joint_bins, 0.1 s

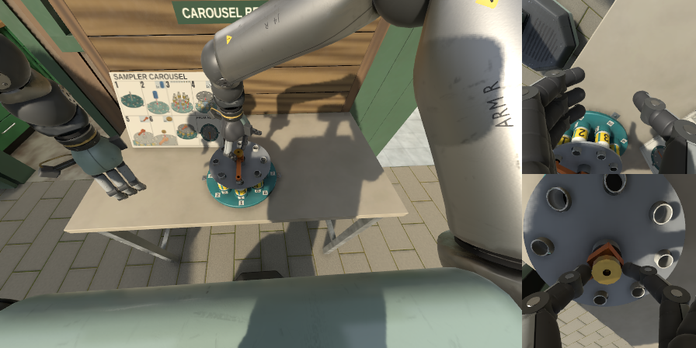R joints 128 -7 -130 87 -47 37 -141, 539 49 150, 3 -1 -100, 84 -54 4, 32, tips 0 -28 145, 23 102 129, 0 22 147, -23 102 130. L joints 144 62 -131 128 -83 22 1, 406 339 192, 0 1 -100, 84 55 0, 52, tips 0 36 145, 23 -34 147, 0 -34 146, -23 -34 146. Torso joints 719. Base. Camera 128 -2 586, 58 -3 -81, -6 -100 0

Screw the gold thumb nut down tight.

129 127 126 127 130 132 119 37 128 135 126 128 126 130 128 120 126 128 126 129 128 128 128 128 128 128 128 105 128 128 128 128 128 128 128 128 128 128 128 128 128 128 128 128
